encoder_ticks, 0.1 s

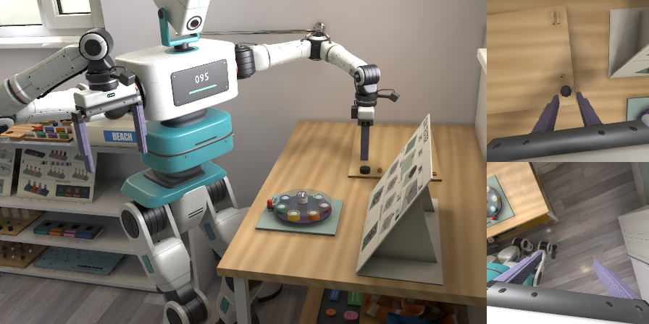R joints 170 83 -131 128 -59 115 -132, 262 -358 304, 0 0 -100, 0 -100 0, 128. L joints 96 80 -104 105 -91 82 -122, 398 436 80, -1 -1 -100, 55 -83 0, 44. Torso joints 335. Base. Camera 1287 -889 748, -68 61 -40, 69 72 -7
3987,2998,553,3503,1382,3357,551,128,3143,2962,860,3242,1018,2980,661,44,335,0,0,2048

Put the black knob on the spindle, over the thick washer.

3987,2998,553,3503,1381,3357,551,128,3122,2962,852,3233,1006,2952,654,44,335,0,0,2048
